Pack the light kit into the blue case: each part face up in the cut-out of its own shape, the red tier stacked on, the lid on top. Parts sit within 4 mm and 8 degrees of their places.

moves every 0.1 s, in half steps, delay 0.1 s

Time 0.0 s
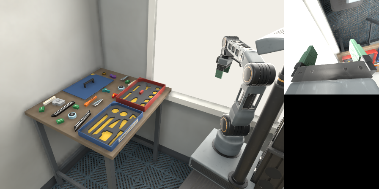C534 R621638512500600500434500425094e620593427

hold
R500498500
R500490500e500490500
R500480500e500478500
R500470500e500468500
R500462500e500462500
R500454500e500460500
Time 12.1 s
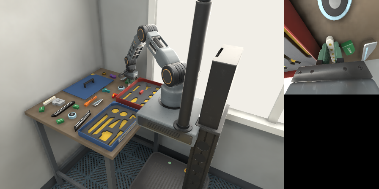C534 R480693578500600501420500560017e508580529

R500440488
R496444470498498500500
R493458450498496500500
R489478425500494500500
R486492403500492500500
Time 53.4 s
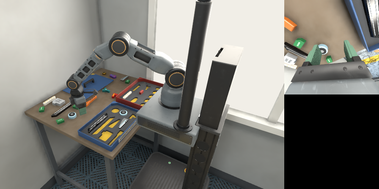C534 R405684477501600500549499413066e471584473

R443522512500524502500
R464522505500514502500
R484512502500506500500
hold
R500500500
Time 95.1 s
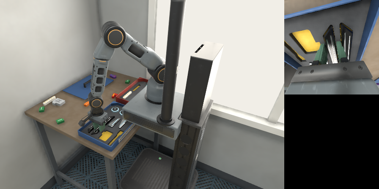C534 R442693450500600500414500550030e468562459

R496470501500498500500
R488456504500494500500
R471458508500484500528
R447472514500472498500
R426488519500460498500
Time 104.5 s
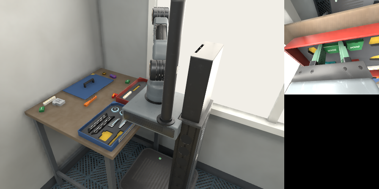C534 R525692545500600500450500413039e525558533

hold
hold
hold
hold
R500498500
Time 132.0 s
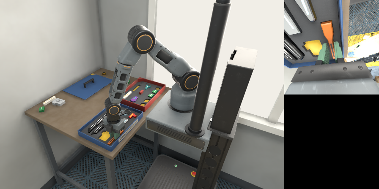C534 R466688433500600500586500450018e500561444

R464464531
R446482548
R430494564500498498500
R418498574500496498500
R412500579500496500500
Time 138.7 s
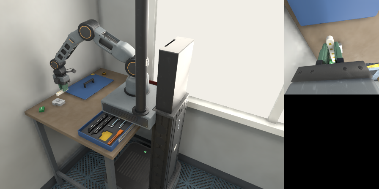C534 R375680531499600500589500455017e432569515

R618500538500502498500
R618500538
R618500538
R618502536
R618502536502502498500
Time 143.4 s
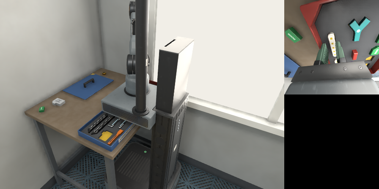C534 R490683567500600500585500448024e492552543

R442492545500516500500
R424498559500520500500
R411500567500524500500
R403500574500526500500
R401500575500526500500
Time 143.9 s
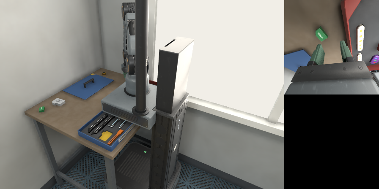C534 R470683583500600500574500433048e480557547

R401500575500526502500
R400500577500526502500
R400500577500526502500
R401500575500526500500
R401500575500528500500
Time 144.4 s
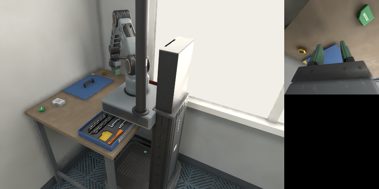C534 R442683605500600499555499416048e466569554

R405504574500526502500
R413508567502522502500
R429514555502520502500
R447522542500514502500
R469522527500508500500
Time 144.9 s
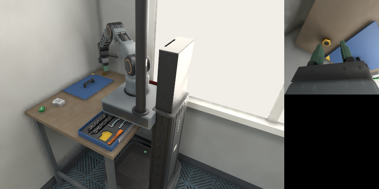C534 R420687622500600499536499407048e457590561

R488514512
R496504503
hold
hold
R500500502
hold
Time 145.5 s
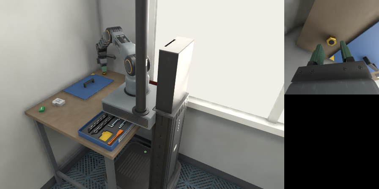C534 R419688623500600500536500407048e456593561

hold
hold
R500508500500502502500
R502516500
R502526500
R500532500
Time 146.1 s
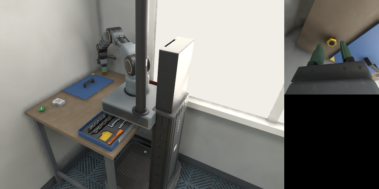C534 R419691623499600500535500406048e456595562

R500528500
R500518500500500500460
R500508500500500500460
R500504500500500500460
R500500500500500500460
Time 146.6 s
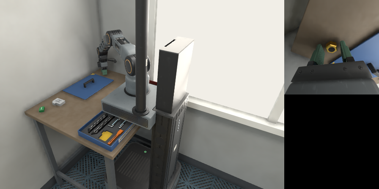C534 R419696623500600500535500406034e455599563

R500498500500500500466
hold
R500498500
R500488500
R502474500
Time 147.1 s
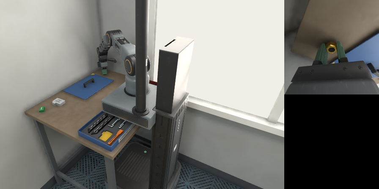C534 R419695623500600500535500406028e455598562

R511452492500506500500
R522436487500516500500
R545442475500528500500
R569460462500542500500
R590480451498556500500
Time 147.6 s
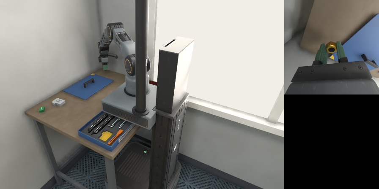C534 R427682619499600501519501402028e461579558

R603494443498564498500
R609500440500568498500
R611500440500570498500
R613500440498570500500
R613500440498570500500
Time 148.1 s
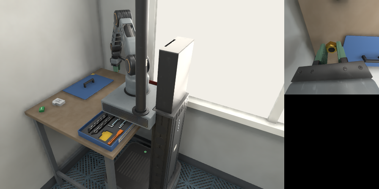C534 R456680602499600501457500410028e476562552

R610500438500570498500
R610502438500568498500
R611502440498568498500
R611500442498570498500
R613500440500570498500
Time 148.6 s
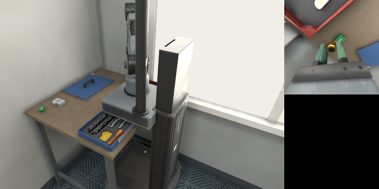C534 R486680584500600500410500456028e491554545

R612500438500570498500
R611500440500570500500
R611500442500568500500
R605502443500564498500
R592502451500558498500
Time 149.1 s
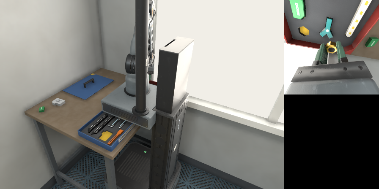C534 R519680565500600501404500526028e509550538

R571504462498544498500
R551504475498530498500
R527504488500516498500
R510504497500506498500
R504502499500502500500
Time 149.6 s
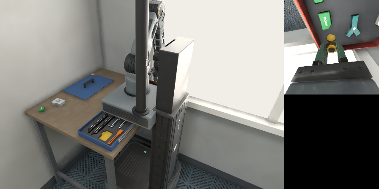C534 R530681559501600500413500550028e516550535

hold
hold
hold
hold
R500508500
R500516500
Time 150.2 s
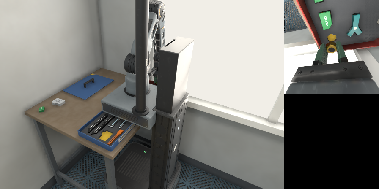C534 R530681559500600500414500550028e517551535

R500526502
R500534500
R498534500
R498528500
R500520500
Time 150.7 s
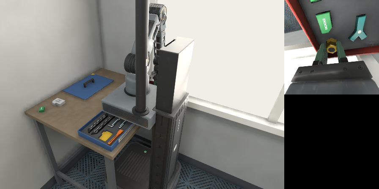C534 R530689559500600500414500550028e520557542

R500516500
R500510500
R500506500
hold
hold
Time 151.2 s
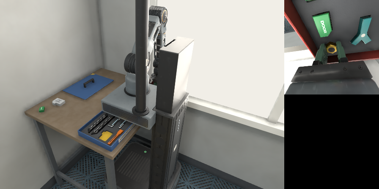C534 R530692559500600500414500550028e522559544

hold
R500500500498500502510
R500500500498500502507
R500500500500500500500
hold
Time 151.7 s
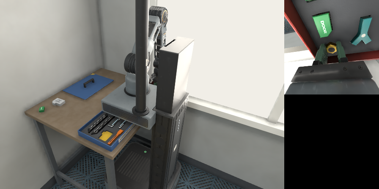C534 R530692559500600500414500550038e522559544

hold
hold
R500494500
R500482500
R492468503500496500500
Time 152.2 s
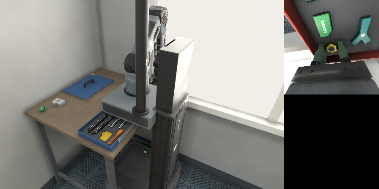C534 R530690559500600500414500550035e521558542

R479456509500490500500
R458460520500482500540
R432476532500470500540
R405492542500458500540
R385498547500448500540
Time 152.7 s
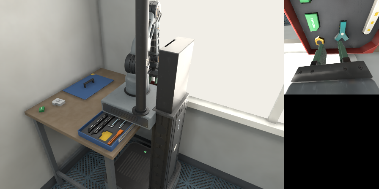C534 R512682567500600500403500524043e508552541

R375500544500442500540
R372502540500442502540
R373502532498442502500
R376500526498440502500
R378500519500440502500
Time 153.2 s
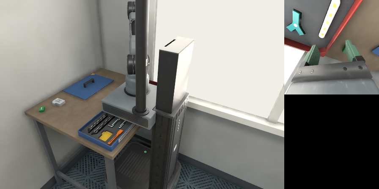C534 R478682577501600499405500468087e486554545

R379502513500440502500
R381502505500440502500
R385500498500442502500
R386500492500442502500
R387500486500440502500
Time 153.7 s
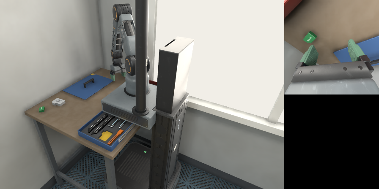C534 R449683578501600500433500426088e468558543

R390502477500440502500
R391502469498440500500
R394502463498440500500
R397502458500442502500
R398500450500442502500
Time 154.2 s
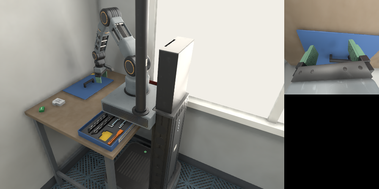C534 R419683569501600500484500401088e452562537

R399500444498440500500
R402502437498440500500
R403502429500440502500
R406500420500442502500
R407500416498442500500
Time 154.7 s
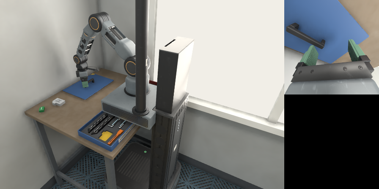C534 R389683549501600500545499411088e439567526

R410502408498440500500
R411502401500442502500
R419502398500444502500
R425506401498448500500
R440514416498458500500
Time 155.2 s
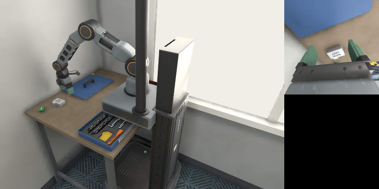C534 R366684523501600500584499446088e427575511

R457524437500468500500
R472522461500480502500
R488512484498492502500
R497502496
R500500500500500500500
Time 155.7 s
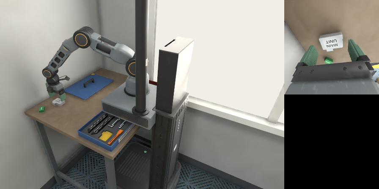C534 R361688515501600500590499457088e423581506

hold
hold
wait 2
R500508498
R500516498498500502500
R500526498
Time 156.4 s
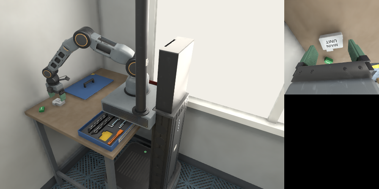C534 R361689515501600500590499457088e423582506

R500532500
R500528500
R500520500500500500460
R500508500500500500460
R500502500500500500460
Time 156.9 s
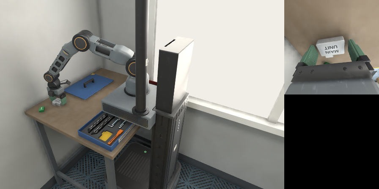C534 R361696515500600500590500457088e421586507

hold
hold
R500500500500500500460
R500500500500500500460
R500500500500500500490
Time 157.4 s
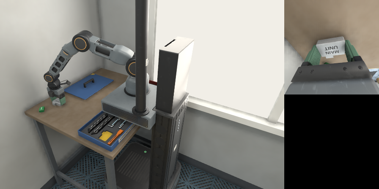C534 R361696515500600500590500457069e421586507

R500498500500500500490
R500488500500500500490
R502474498500502500500
R507452489500506500500
R513436478500510500500
R528442458500518500500
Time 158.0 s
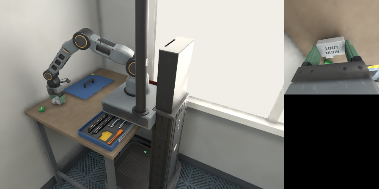C534 R362688513500600500589500454069e424578505

R542460438500528498500
R555480417500536498500
R566494408500542500500
R576498406500546500500
R578498408498548498500
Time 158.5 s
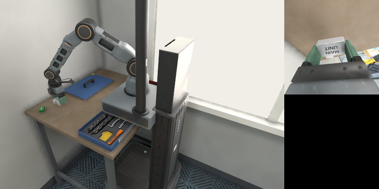C534 R376680492500600500570500428069e433565493

R580500412498546498500
R585500415500546500500
R587500419500546500500
R590500423500546498500
R593500426500546498500
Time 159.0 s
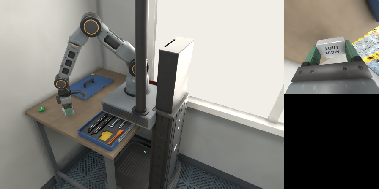C534 R399680469500600500531500405069e443557480

R597500430498548500500
R600500435498548500500
R602500437500546498500
R605500441500546498500
R608500446500546500500
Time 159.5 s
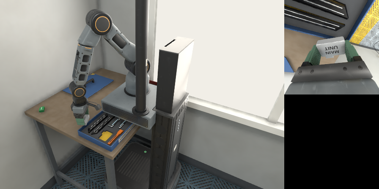C534 R426680450500600501486501401069e456552468

R604502453500542500500
R593506461498538498500
R572512470498530498500
R550518481500520498500
R527516490500510500500
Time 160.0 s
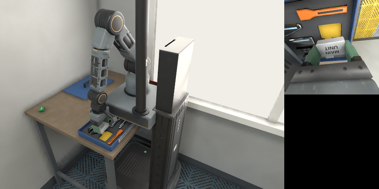C534 R452682439500600501452501413069e466551458

R510508497500504500500
hold
hold
hold
hold
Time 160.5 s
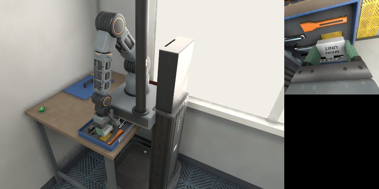C534 R453683438500600501450501413069e466552457

hold
R500506498498500500500
R500512498
R498520498
R500528500
R500528500
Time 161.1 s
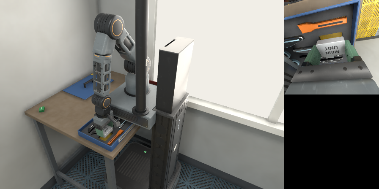C534 R453687438500600500450500413069e464555454

R500522500
R500518500
R500514500
R500508500
R500504500
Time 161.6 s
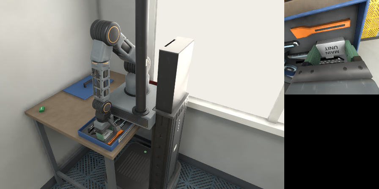C534 R453692438500600500450500413069e461559450

hold
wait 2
R500500502500500500510
R500500502500500500507
R500500500
hold
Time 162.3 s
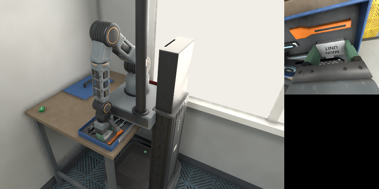C534 R453693438500600500450500413074e461559450

hold
hold
R500494500
R500482500
R495468505
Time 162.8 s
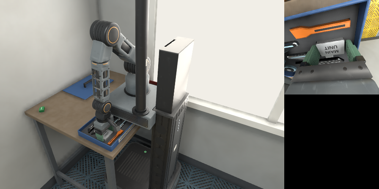C534 R453691438500600500450500413076e462558451

R485454508500502500500
R466456517500506500470
R443474528500512500500
R423490539500516498500
R402496546500518500500
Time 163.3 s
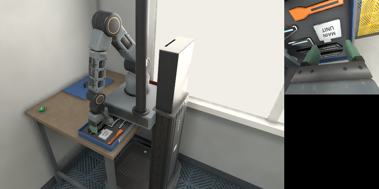C534 R441683444501600499443500418065e459552463

R392500554502520500500
R389502556502522500500
R387502556500522502500
R389500556500522502500
R389500556502522502500
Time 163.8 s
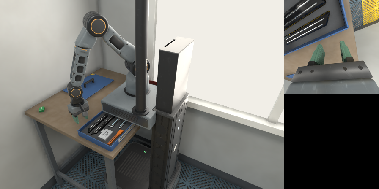C534 R411683459501600499427500431046e445557475

R387500554502522502500
R387502554500522500500
R389502556500522500500
R389500556502522502500
R387500554502522502500
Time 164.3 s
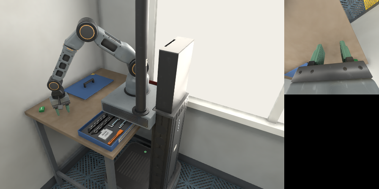C534 R380683475501600500415501448046e432567485

R387502554500522502500
R388502554500522502500
R394504551500520502500
R402508548500518500500
R419514540500516500500
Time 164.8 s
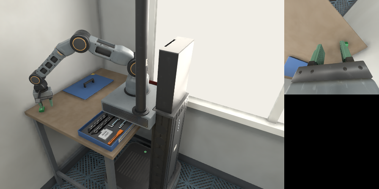C534 R348684491501600499406501467046e420587494

R439524529500512502500
R462522517502508502500
R483514506
hold
hold
